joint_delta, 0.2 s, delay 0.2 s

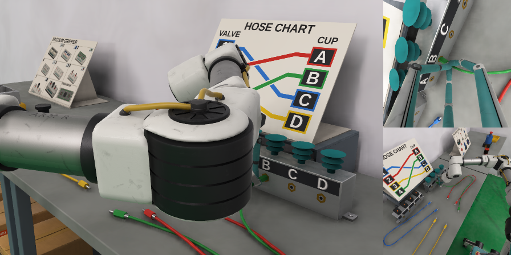R joints 100 69 -82 110 -118 73 54, 672 -328 867, 60 -10 -79, -78 13 -61, 4, tips 0 5 194, 8 6 201, -4 9 200. Torso joints 204. Base. Camera -21 -803 1230, 69 67 -29, 70 -71 1

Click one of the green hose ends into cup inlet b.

R496511502520486493513573t500525485i449468464m549465464 B500500500
